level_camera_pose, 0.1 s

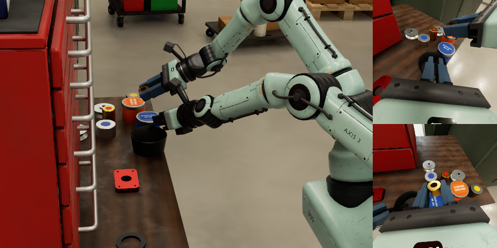R -91 649 1443, -85 53 4, -9 -21 97, 31. L -41 677 1324, -57 46 68, 77 0 64, 11. Camera 794, 2 46 89, 100 -5 0
R477662611415553504491479597031 L490669581443546568577500564011

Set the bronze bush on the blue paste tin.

R477662611415553504491479597000 L489670582443546568577500564000
